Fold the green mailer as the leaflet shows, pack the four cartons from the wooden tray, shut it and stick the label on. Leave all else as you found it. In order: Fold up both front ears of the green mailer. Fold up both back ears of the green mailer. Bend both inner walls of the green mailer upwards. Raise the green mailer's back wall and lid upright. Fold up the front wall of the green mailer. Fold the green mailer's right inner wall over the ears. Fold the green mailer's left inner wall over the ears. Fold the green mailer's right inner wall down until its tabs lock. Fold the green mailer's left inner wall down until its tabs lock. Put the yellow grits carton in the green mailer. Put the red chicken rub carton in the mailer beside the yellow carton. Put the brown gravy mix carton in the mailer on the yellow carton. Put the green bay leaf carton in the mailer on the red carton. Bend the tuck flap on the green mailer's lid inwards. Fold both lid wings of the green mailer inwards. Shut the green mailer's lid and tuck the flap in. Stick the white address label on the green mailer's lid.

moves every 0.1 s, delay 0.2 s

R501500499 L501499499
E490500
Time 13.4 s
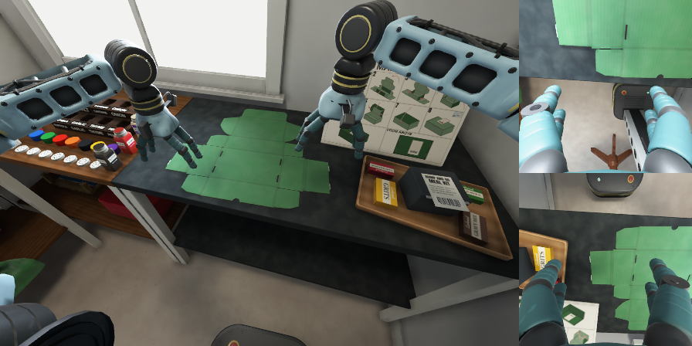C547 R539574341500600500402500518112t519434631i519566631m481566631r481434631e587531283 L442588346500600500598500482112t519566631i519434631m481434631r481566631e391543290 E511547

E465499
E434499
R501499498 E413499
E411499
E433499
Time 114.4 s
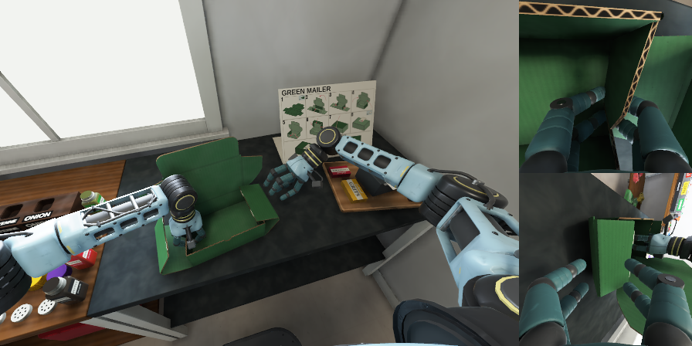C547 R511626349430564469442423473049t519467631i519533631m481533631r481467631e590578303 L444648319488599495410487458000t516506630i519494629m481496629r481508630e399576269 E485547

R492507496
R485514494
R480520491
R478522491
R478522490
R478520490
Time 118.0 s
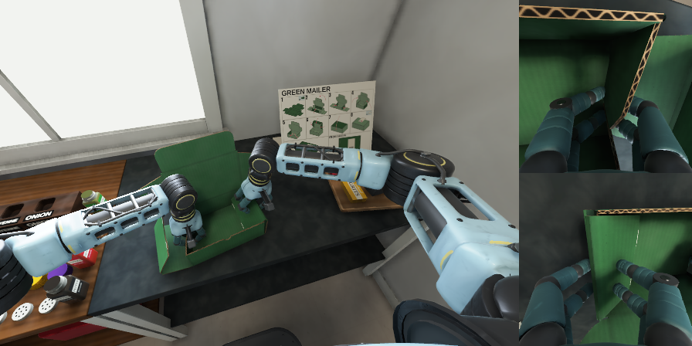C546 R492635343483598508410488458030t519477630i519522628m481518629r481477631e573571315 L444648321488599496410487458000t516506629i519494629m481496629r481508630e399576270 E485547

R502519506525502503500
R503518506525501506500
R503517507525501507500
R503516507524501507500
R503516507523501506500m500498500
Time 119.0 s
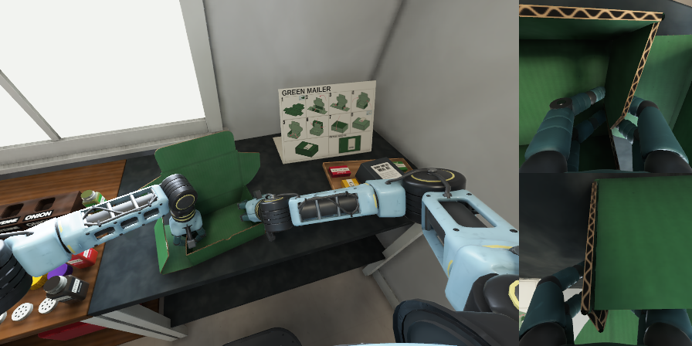C547 R493641345472574561409500458026t519479630i519521629m481516629r481484629e581578309 L444648320487599495410487458000t516506629i519494629m481496629r481508630e399576270 E485547

Ri500506502m500509502
Rm500503501
Ri500502501
R499500500500500500500m500499500 L499500500500500500500
Rm500499500
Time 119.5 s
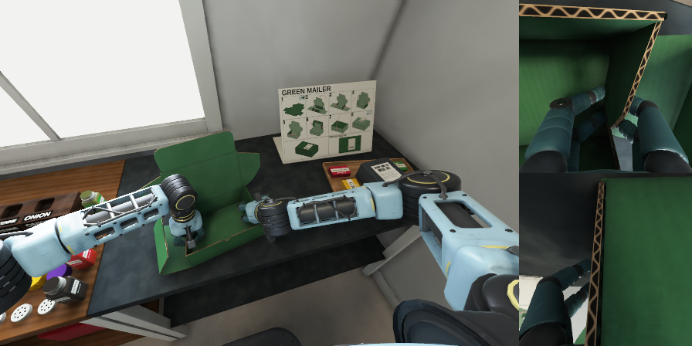C547 R493642345474573563409503458031t519477631i519525631m481525631r481478631e580579309 L444648320487599495410487458000t516506629i519494629m481496629r481508630e399576269 E485547

Ri500499500
Ri500498499
Ri500497499
Ri500497499
R500500499i500496499
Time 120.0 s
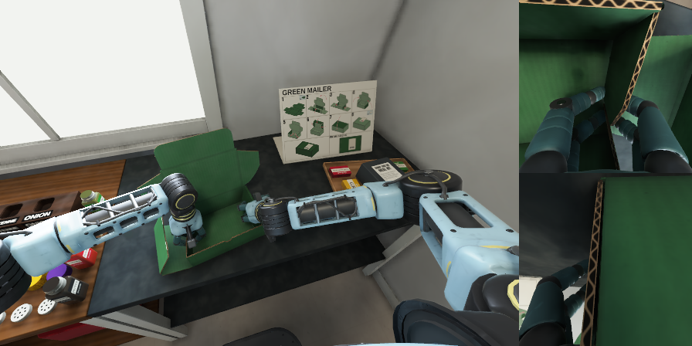C547 R494642345473573563409503458033t519477631i519526632m481524631r481477631e581579308 L445647319487599495410487458000t517506630i519494629m481496629r481508630e399576269 E485547

R500501498501500499500
Ri500496499
Ri500496499
Ri500496499
hold
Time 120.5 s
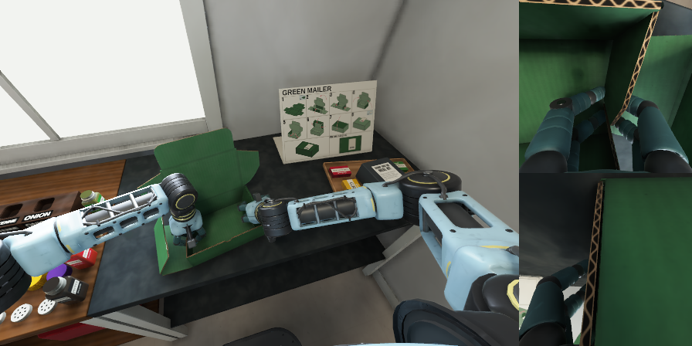C547 R494642345474573563409503458031t519477631i519524631m481524631r481477631e581579308 L445647319487599495410486458000t517506630i519494629m481496629r481508630e399576269 E485547

hold
Rt500504500i500499500m500494500r500505500
Ri500499500
Rt500504500i500501500m500494500r500505500
Rt500504500m500494500r500505500
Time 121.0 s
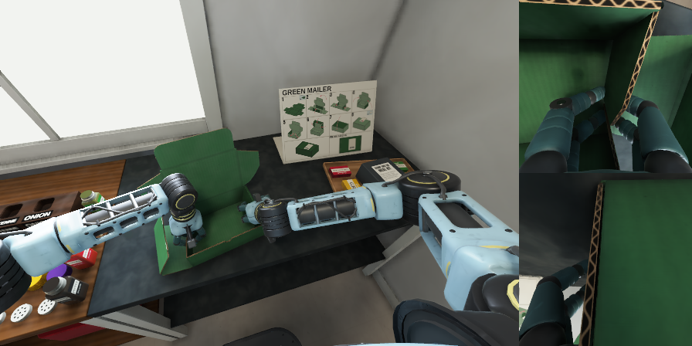C547 R494642345474573563409504458029t519478631i519523631m481522631r481478631e581579308 L445647319487599495410487458000t517506630i519494629m481496629r481508630e399576269 E485547

Rt500504500m500499500r500505500
Rt500504500r500505500
R501500500t500504500r500505500
Rt500504500r500505500
Rt500504500r500505500
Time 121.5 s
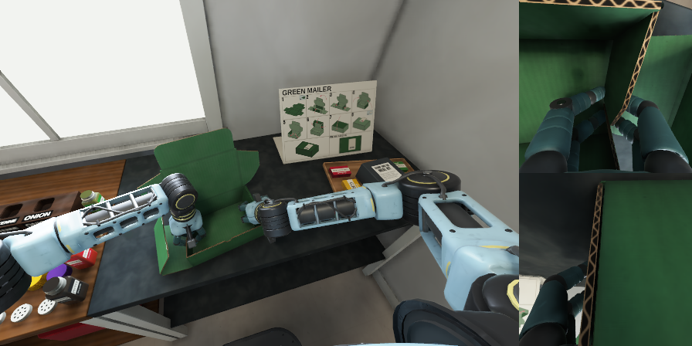C547 R494642345474573563409504458023t519485631i519524631m481518632r481486631e581579308 L445647319487599495410487458000t517506630i519494629m481496629r481508630e399576269 E485547

Rt500504500r500505500
Rt500504500r500501500
Rt500504500
Rt500501500m500497499r500502499
Rt500509496i500483495m500482493r500517492
Rt500518490i500469487m500468484r500530482
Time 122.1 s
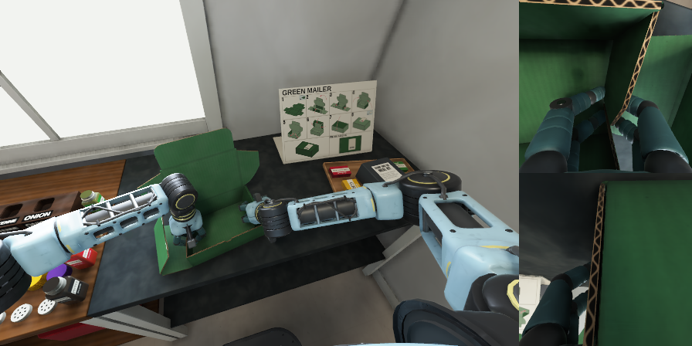C547 R494642345474573563409504458017t519491631i519525631m481519632r481490632e581579308 L445647319487599495410486458000t517506630i519494629m481496629r481508630e399576269 E485547

Rt500523485i500464480m500462477r500536474
Rt500520487i500472484m500466478r500533475
Rr500532476
Rt500519488
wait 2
R498502499 L498506498
R498504499 L498508498
R497507498 L497509497499501500500
R497509498 L497511497i501533477m501530478r501465474
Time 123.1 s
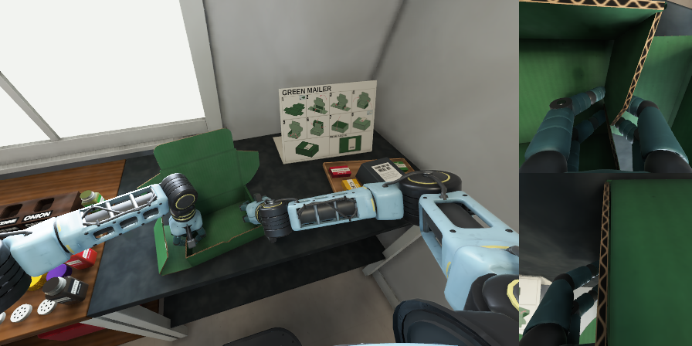C547 R494642345474573563409504458003t519495629i519514628m481514630r481495630e581579308 L445647319487599495410486458000t517506630i519494629m481496629r481508631e399576269 E485547

R497512498 L497513496
R497514498 L497514496
L497514496
L496512496
hold
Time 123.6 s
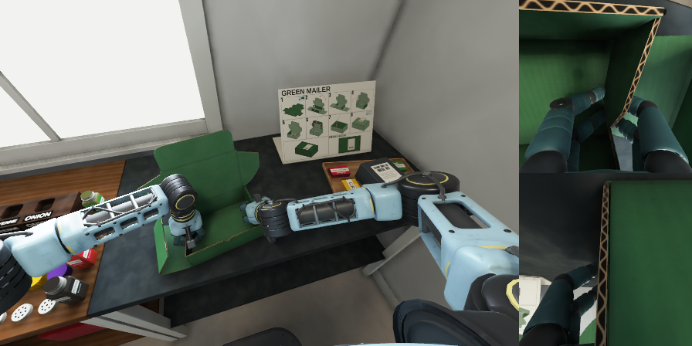C547 R493643346474573563409504458003t518495629i519514628m481513630r481495630e580580309 L444648320487599495410486458000t516506629i519494629m481496629r481508630e399576270 E485547

hold
R497514499t501515491i500478489m500472484r500527482
Rt501512493i500483492m500477488r500523486
R497515498501500499500t500510495i500487494m500480490r500519489
R497515498501500498500t500508496i500489496m500483492r500517491 L496512496498501500500
R497516498t500507497i500491497m500485493r500516492
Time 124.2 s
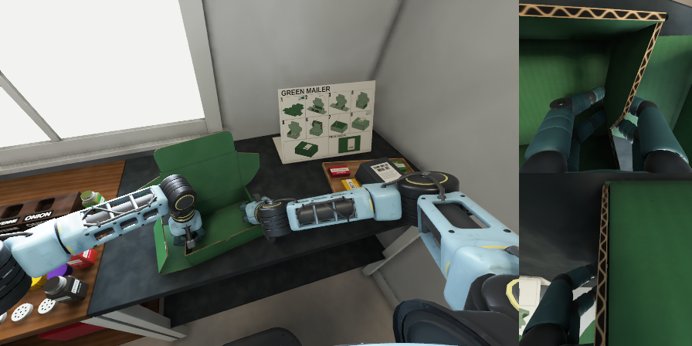C547 R493643346474573563409503458003t518495629i519514628m481514630r481495630e579580309 L444648320488599495410487458000t516506629i519494629m481496629r481508630e398577270 E485547

Ri500493498m500486495r500515493
R496516498t501506498i500494498m500487495r500514493
R496516498502501498500m500488495r500513494
Rt501505498i500495498
Rm500489496r500513494
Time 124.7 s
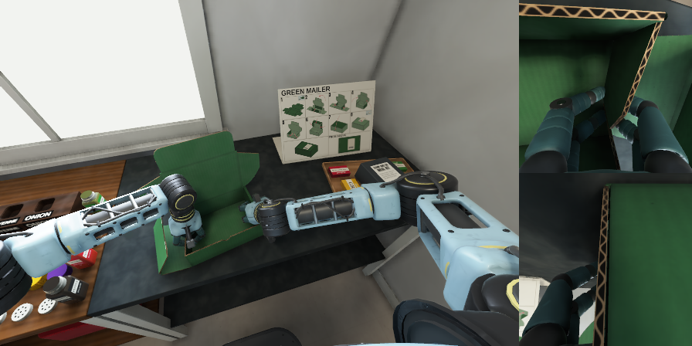C547 R493643346474574562409504458005t518494629i519515628m481513630r481493630e579580309 L444648320488599495410487458000t516506629i519494629m481496629r481508630e398576270 E485547

Rm500490496
hold
R497515499i500496499r500513494
hold
Rt500511494i500487494m500481491r500521488
R497514499t500519489i500475486m500470482r500532478
Rt500520487i500472484m500467479r500534475
R497513499503502500500
R497513499504502499500t501520488
R497513499506501497500
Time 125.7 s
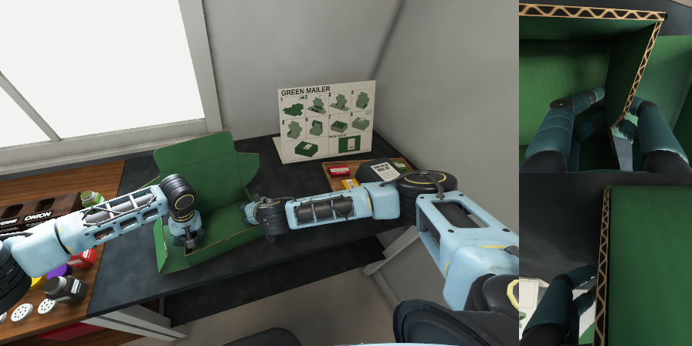C547 R493644345475575561410505457003t518494629i519513628m481512629r481494630e578579309 L444648320488599495410487458000t516506629i519494629m481496629r481508630e398576270 E485547

R497513499507501494500
R497513499507501492500
R496513499508502491500
R496513499509502490500
R496513499509503490500
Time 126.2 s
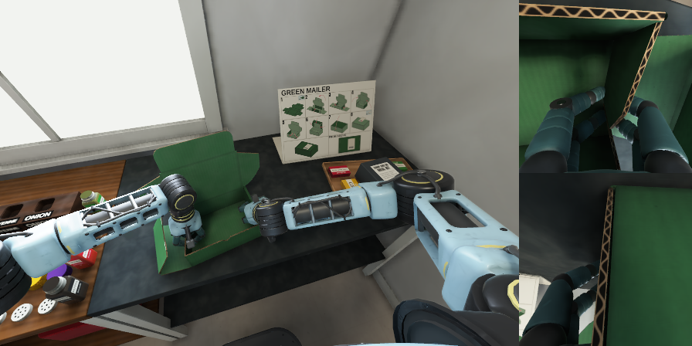C547 R493644345478575563411510456003t519495628i519514628m481512629r481493630e577580310 L444648320488599495410487458000t516506629i519494629m481496629r481508630e398576269 E485547

R496514499509503489500
R497513499509502491500
R498513499507501494500
Rm500472482r500538474
hold
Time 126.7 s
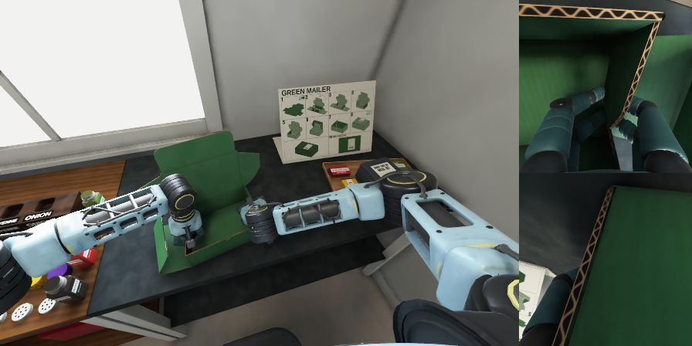C547 R493644345487572568412523459003t519495629i519514627m481509628r481490631e572581311 L444648320488599495410487458000t516506629i519494629m481496629r481508630e399576270 E485547

hold
R500510500500499500500t500518489i500477488m500475484r500536476
R500507500499499502500t500514493i500482493m500481489r500531482
R500505500498499503500t500511494i500486495m500484492r500527485
R500503500498499504500t500510496i500489497m500487494r500524488
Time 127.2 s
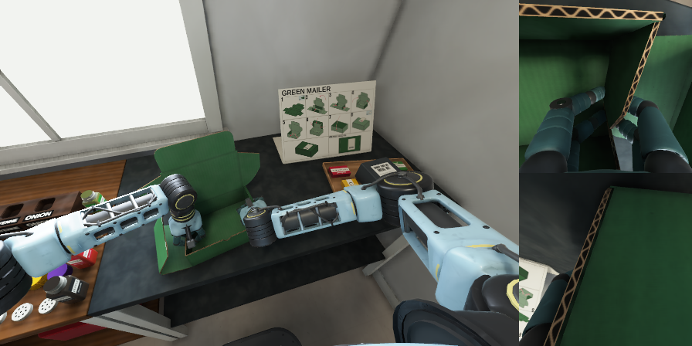C547 R493644345488570570411524461003t519495629i519513627m481508628r481490631e571582311 L444648320488599495410487458000t516506629i519494629m481496629r481508630e399576270 E485547

R500502500498498505500t500508497i500491498m500489495r500522490
R500502500497498506500t500508497i500493498m500490495r500520491
R499502501497498507500t500507497i500494499m500491496r500518492
R499502501497498507500r500517492
R499501501497498507500t500507497i500495499m500491496r500516493
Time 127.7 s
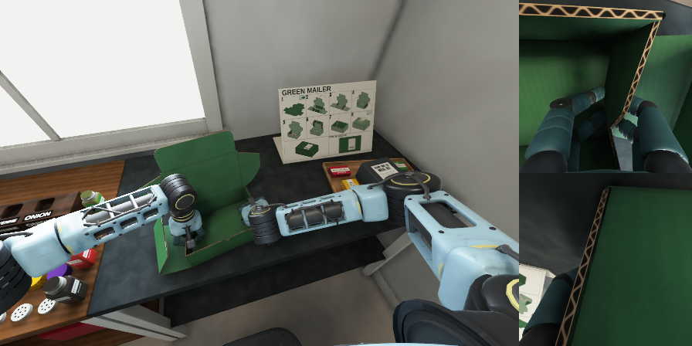C547 R493643345484572567410517460005t519493630i519514628m481510629r481490632e574581310 L444648320488599495410487459000t516506629i519494629m481496629r481508630e399576269 E485547

R500501501498498508500t500507497i500496499r500515493
Ri500497499m500491496
Rt500507497r500514494
Rr500513494
hold
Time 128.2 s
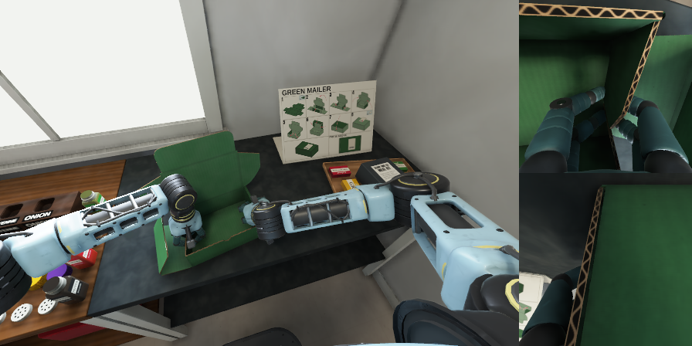C547 R493643345480574565409509461005t519492630i519514628m481512630r481491631e577581309 L444648319488599495410487459000t516506629i519494629m481496629r481508630e399576269 E485547

hold
R499504501
R499507501502498503500
R499509501503498503500
R499511502
R499513502504498504500t500507497m500492496r500514493e502504497
R499515503505498504500
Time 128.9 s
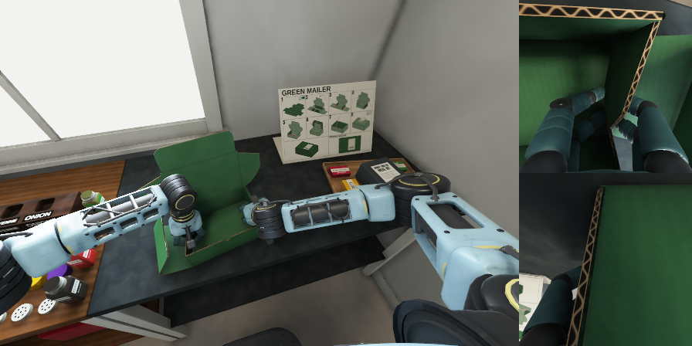C547 R493643345479574564409509460005t519492630i519514628m481512630r481491631e577581309 L444648320488599495410487458000t516506629i519494629m481496629r481508630e399576270 E485547

R499514503506497504500m500492497
R499513503507497505500t500507497 L497512497
R499512504508497506500
R498512504509498506500
R499512504509498506500
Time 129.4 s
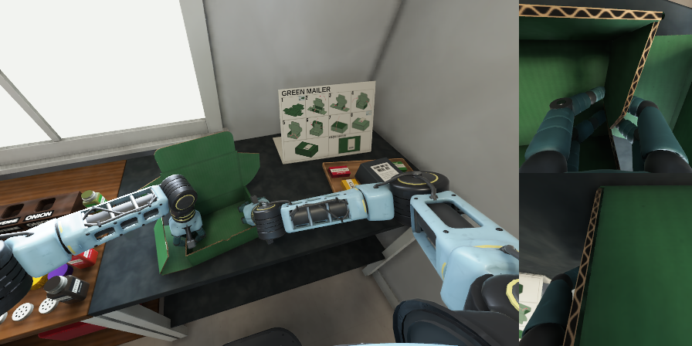C546 R493644345479573565409509460005t518492630i519513628m481511629r481491631e577581310 L444649320488599495410487458000t516506629i519494629m481496629r481508630e399577270 E485547

hold
R499512504
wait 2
R499512504508498506500t500510496i500494498m500489495r500519491 Lt503481489i500529482m500526483r500469480
R499511504510498507500t500510495i500493497m500488494 Lt503483491i500525485m500523486r500473483
R499511504511498508500r500520490 L497513497t502485492i500523487m500520488r500475485
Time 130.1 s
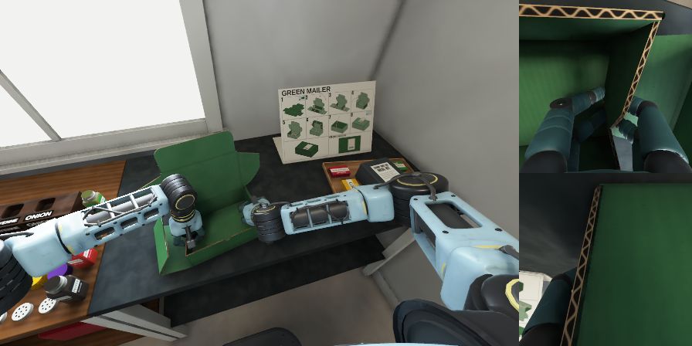C546 R493643346479572566409509461005t519491630i519513628m481511630r481490631e577581310 L444648320488599495410487458000t516506629i519494629m481496629r481508630e399577270 E485547

R499510504511498508500 Lt502486493i500521489m500518490r500477487
R500511504511498508500 Lt502487494i500519490m500517491r500478489
R500510504511497508500 L497514498t502488494i500518491m500516491r500479489
R501510504511497508500 Lt502488495i500517492m500515492r500480490
R501509504511497509500 Lm500515493r500481490
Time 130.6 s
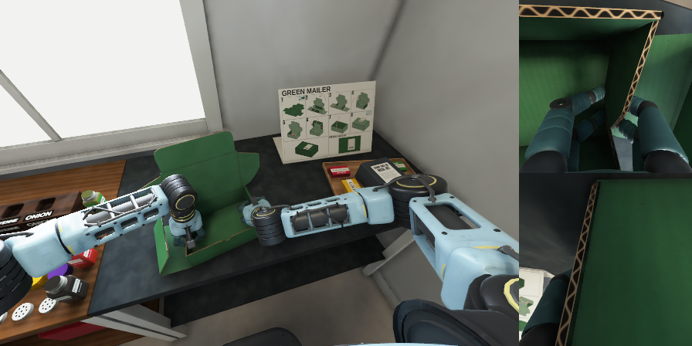C546 R492643346478568570408510461005t520491630i519512628m481510629r481490632e577582310 L444648320488599495410487459000t517506630i519494629m481495629r481508631e399577270 E485547

Lt502489495i500516493r500481491
R501510504508496508500 Lm500514494
Lr500482491
Li500515493
hold
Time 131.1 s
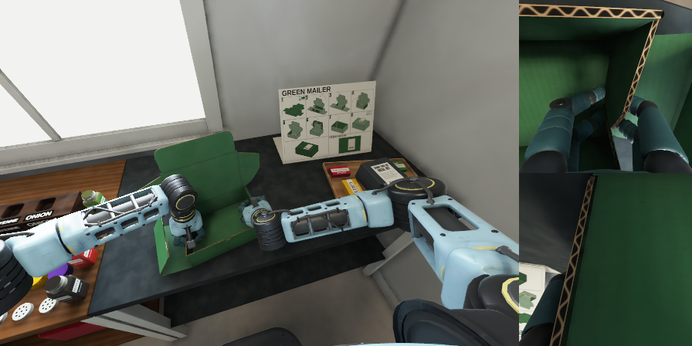C546 R492642346477564574408511462005t520491630i519511627m481509629r481489632e577583309 L445649320488599495410487459000t517507630i519494629m481495629r481509631e399577270 E485547

hold
R502512503504496506500t499517491i500486493m500481489r500530482 L496512498t501494498i500508497m500507497r500491496
R502512502502496506500t498524486i500477486m500472482r500538473 L496511498t499500500i500500501m500499500r500499500
R502512502500496505500i500476486m500472481r500538472 L495509498t500502500i500498500m500498500r500502500
R502511501499496504500t499524486r500538472 L495508498t500504500i500496500m500496500r500504500
R502511501498496503500 L495506498t501512500i500488501m500488501r500512500
R502511500497496502500 L496504498t501517500i500482502m500482502r500516500
R502511500495496502500 L496502499t502518500i500479503m500479503r500517500
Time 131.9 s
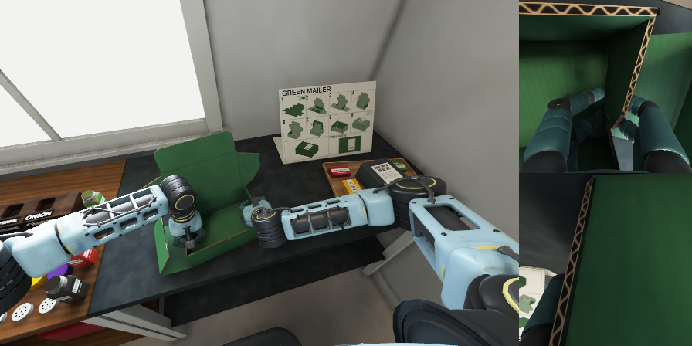C546 R493642346478567571408509462003t519491630i519510627m481509628r481490632e577583309 L444649319488599494410487459001t517509630i519492628m481493628r481510631e399577270 E485547

R502511499494496501500 L497500500t501517501i500479503m500478503r500516501
R502511499494496501500 L499496500500500501500t501510501i500480504m500480504r500511501
R502512499494497500500 L500490501499500502500t500501500i500496502m500496502r500499500
R502512498495497500500 L500482501499500503500t500487498i500516497m500516497r500481496
L499474501498500504500t500476494i500534487m500534487r500466488
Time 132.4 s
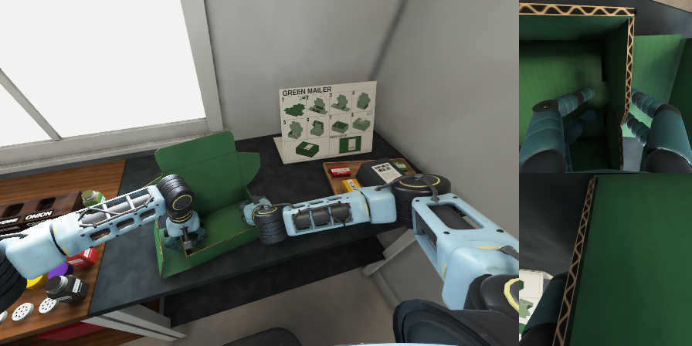C547 R493642346477570568408508461003t519491630i519510627m481509627r481491631e579581309 L443648319488599494410486459038t519530630i519475629m481476629r481529630e399576269 E485547

L499470500498500504500t500474490i500538480m500538480r500463481
L499468500498500504500t500506503i500489504m500488504r500510504
L502468501498500504500t500513506i500477509m500480507r500518507
L503469502t499515505i500474508m500477506r500521506
L503478502t500506502i500489503m500490503r500510503
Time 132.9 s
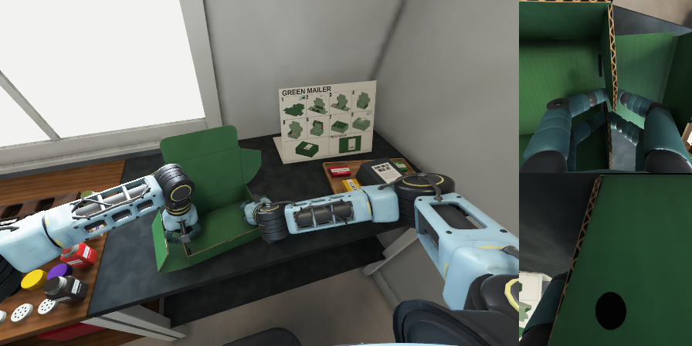C547 R493642346476571566409506460003t519492630i519511627m481508627r481490631e579581308 L442638318483598492411481459000t519512627i519496624m481493626r481509626e398572270 E485547

Lt500500499i500498500m500498500r500501500
Lt500498499
Lm500502499
L500500500
Li500501500m500501500
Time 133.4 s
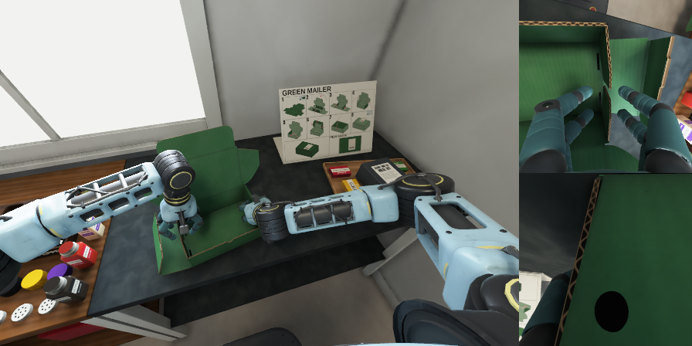C547 R493642346476571566409507460003t519492630i519511627m481509627r481491631e579581309 L443630319481598491411479459032t519524631i519476631m481475631r481525632e399569272 E485547

L506499503501500499500t500496500i500505500m500505500r500494500
L516496508501500497500i500505500
L526494512502500496500t500496500i500505500m500505500r500494500e515497512
L532492514502500495500t500496500i500505500m500505500r500494500
L537491518504500492500t500496500i500505500m500504500r500494500
L542488523506500487500t500496500i500505500m500505500r500494500
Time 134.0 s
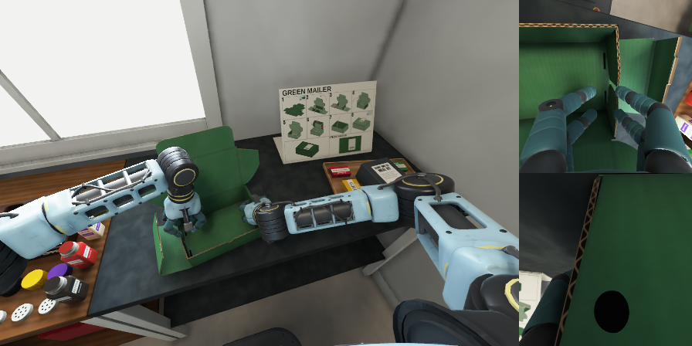C547 R493642346476571566409507460003t519492630i519511627m481509627r481491631e579581309 L447629321483598492411481459023t519520631i519481631m481481631r481519631e401569273 E485547

L545486528508500482500t500496500i500505500m500505500r500494500
L546486532510500480500t500496500i500505500r500494500
L545489534510500480500t500496500i500505500m500505500r500494500
L542495536510501482500t500496500i500505500m500505500r500494500
L540499537510501484500t500496500i500505500m500505500
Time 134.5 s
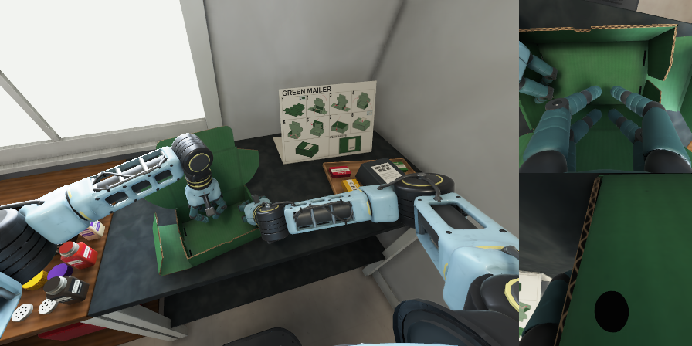C547 R493643346476571566409507460003t519492630i519511627m481509627r481491631e579581309 L464624330500600500409500458010t519514631i519488631m481487631r481510631e408569278 E485547

L538502537510500485500t500496500i500505500m500505500
L535504533509500488500t500496500i500504500m500505500
L531506525506500492500t500496500r500498499
L528508518t500494497i500510495m500510495r500489494e525500508
L527510514t500492496i500515493m500514493r500485493
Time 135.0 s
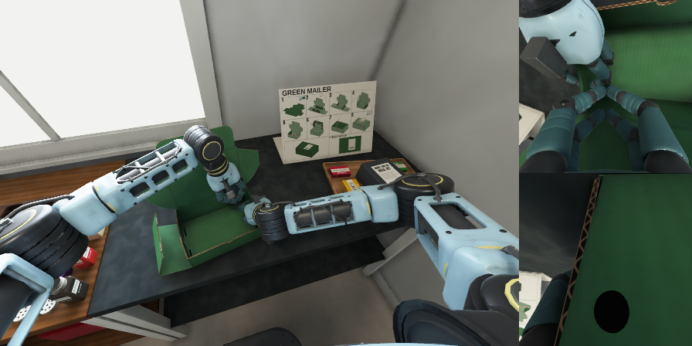C547 R493643345476571566409507460003t519492630i519511627m481509627r481491631e579581309 L481623345522597512411525461000t519508631i519494632m481492632r481506632e418572282 E485547

L522509510t500497499i500507497m500506497r500493497
Lt500498499r500494497
L506503503i500505498
L501501501m500505497r500494497
hold
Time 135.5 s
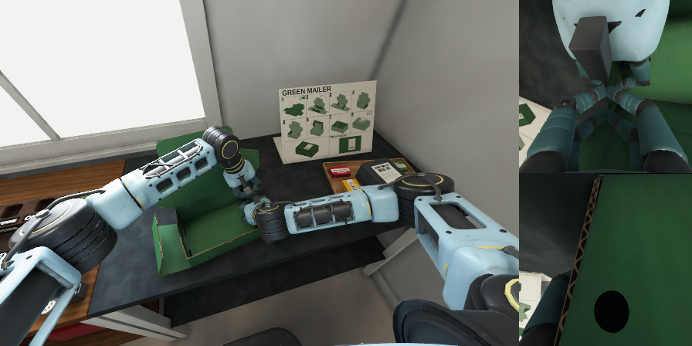C547 R493642345476571566409506460003t519492630i519511627m481509627r481491631e579581309 L491626350525596514412529461000t519507631i519495631m481493631r481506632e427572284 E485547

hold
L500504500t500498499m500505498r500495498
L500508500
L500510501
L500509501
L499509501m500505498
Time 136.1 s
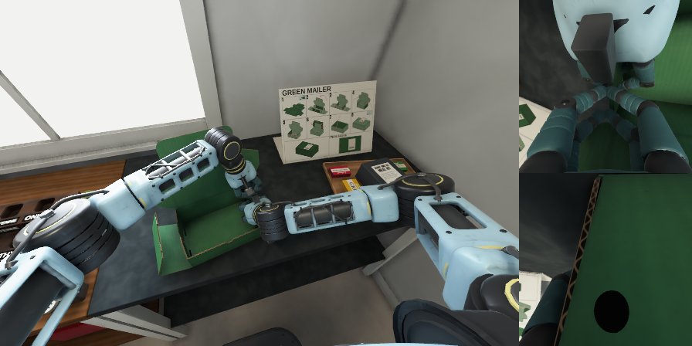C547 R493642345476571566409506459003t519492630i519511627m481509627r481491631e579581309 L491627351525596515412529462000t519508631i519495631m481493631r481505631e428573284 E485547

L499510500i500505498
L500512500t500496498i500512494m500511495r500489494
L500514500t500487493i500526484m500525485r500476485
Lt500480487i500537471m500536473r500466473
hold
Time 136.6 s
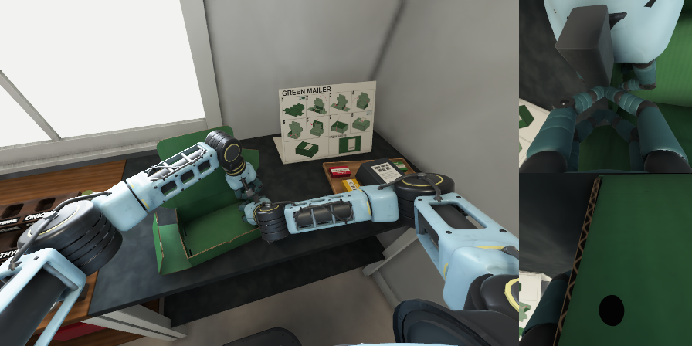C547 R493643346476571566409506460003t519492630i519511627m481509627r481491631e579581309 L491629351526596515412529462000t519504629i519493632m481493631r481504631e429573285 E485547

Lt500482489i500537471m500537472r500468475
Lt500482490
Li500538471r500468476
hold
L500506501
L500501501
L499497501
L498494501499500501500r500467475
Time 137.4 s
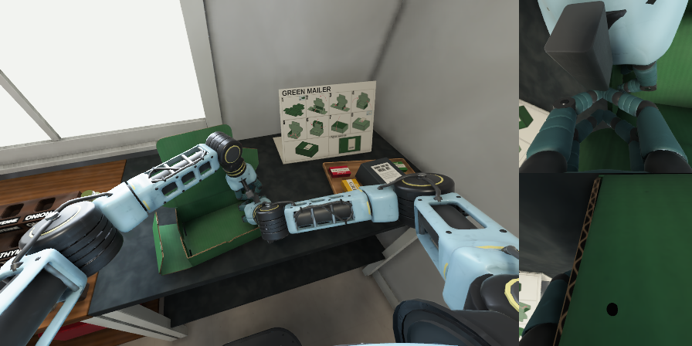C547 R493643346476571566409506459003t519492630i519511627m481509627r481491631e579581309 L491630351525596515412529462000t519502627i519494632m481493631r481502629e429574285 E485547

L495493501498500503500t500481489
L494495500497500504500m500537473
L492498500496500506500
L492500500496499506500t500480488
L493501500497500505500
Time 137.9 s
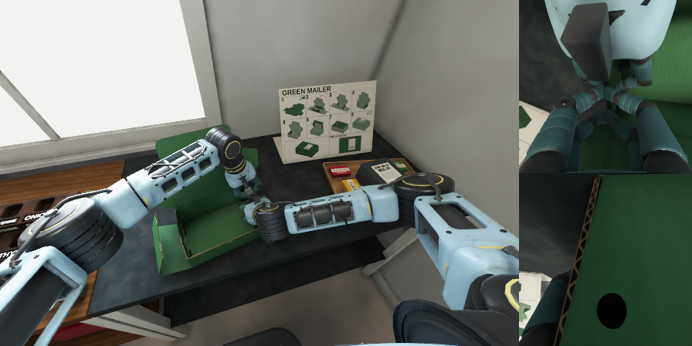C547 R493642345476571566409506459003t519492630i519511627m481509627r481491631e579581309 L490628351522597513412526461000t519503628i519494632m481493631r481503630e429572285 E485547

L496501500498500503500m500537472
L497501500499500502500
Lt500486492i500531479m500530480r500473481
Lt500492495i500522486m500521487r500481488
Lt500498499i500513493m500512494r500491495
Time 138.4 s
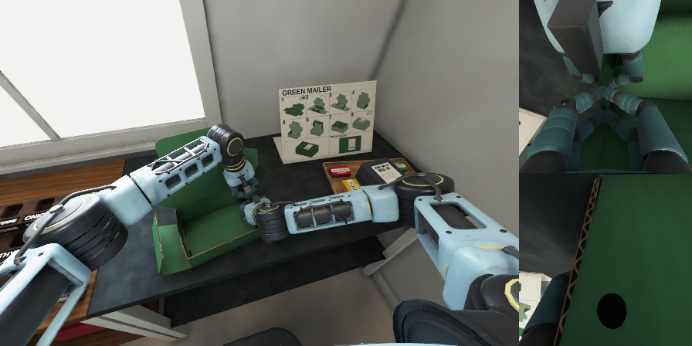C547 R493642345476571566409506459003t519492630i519511627m481509627r481491631e579581309 L488628351517598509410519460000t519503628i519494632m481494631r481503630e432571286 E485547

Lt500503501i500504498m500504498r500499499
L500502501m500503498
L501504501t500502500r500498498
L501506501i500504498
L500508500
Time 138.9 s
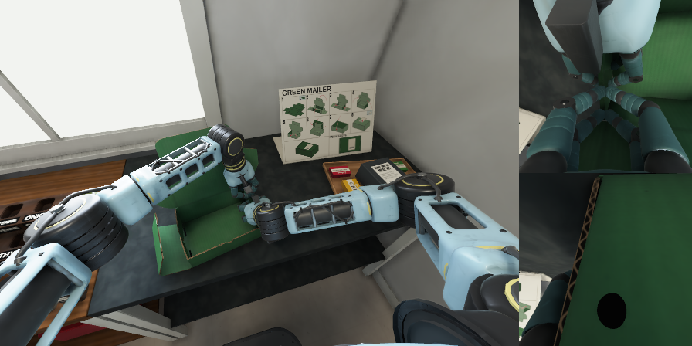C547 R493642345476571566409506459003t519492630i519511627m481509627r481491631e579581309 L488628351517598509410519460000t519507629i519494632m481492631r481505631e432571286 E485547

L500509500t500499500r500495498
L499511500
L499514500r500495499
L499516500t500499500
L499518500i500502500
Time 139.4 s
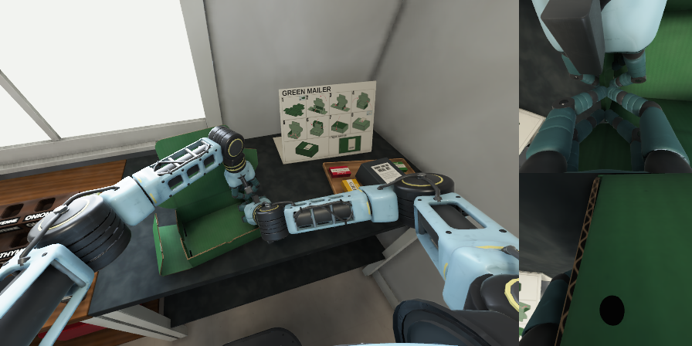C547 R493643346476571566409507459003t519492630i519511627m481509627r481491631e579581309 L488629352518598509411520460000t519508629i519495630m481492631r481505630e433571286 E485547

L499520500t500499500
hold
hold
Lm500504498
Lr500499499
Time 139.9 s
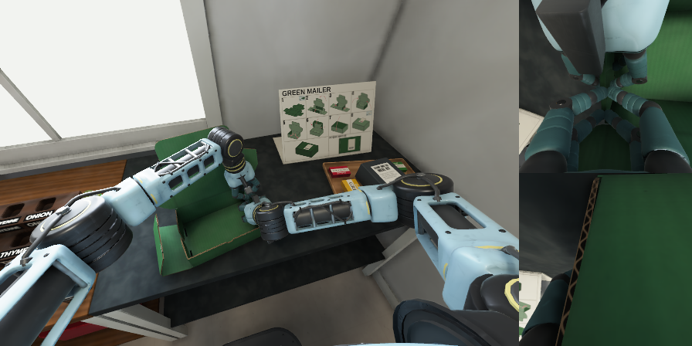C546 R493643346476571566409507460003t519492630i519511627m481509627r481491631e579581310 L488630352519598509411521460000t519509630i519495628m481492631r481504630e433572287 E485547

hold
Lr500499499
Rt500519489i500482490m500477488r500531480 Lr500496499
R501513499t500516492i500487494m500482492r500527485 Lr500496499
R501514499t500513494i500490496m500485494r500524488 Lr500498499
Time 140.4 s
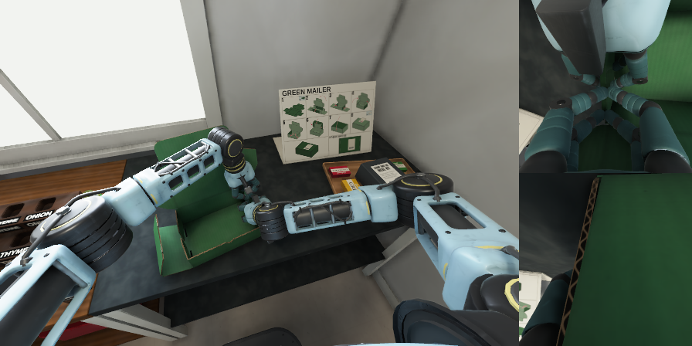C546 R493643346476571566409507460003t519492630i519511627m481510627r481491631e579581310 L488630352519598509411521460000t519509630i519496627m481492631r481505629e433572287 E485547

R501515499t500512495i500493497m500487496r500521490
R501515499t500510495i500494497m500489496r500519491 L499518500r500496499
Rt500510496i500496498m500490497r500518492 Lm500502499
Rt501509496r500517492 Lr500496499
Ri500497499m500491497r500516493 Lr500497499
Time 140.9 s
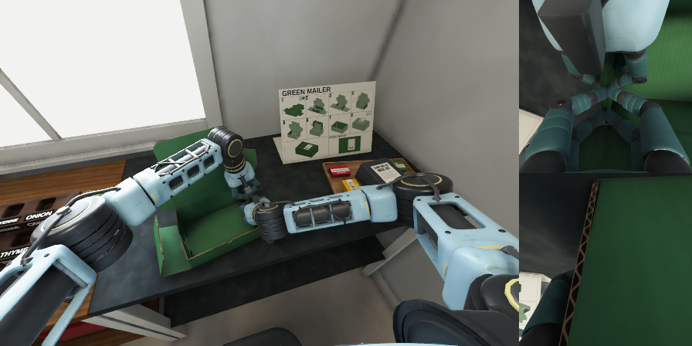C546 R493643346476572566409507460004t518492630i519512628m481511628r481491631e579581310 L488630352519598509411521460000t519509630i519496627m481493630r481505629e433572287 E485547

Rt501508497
Ri500498499m500491497r500515493
Rm500492497 Lm500501499
Lr500498499
hold
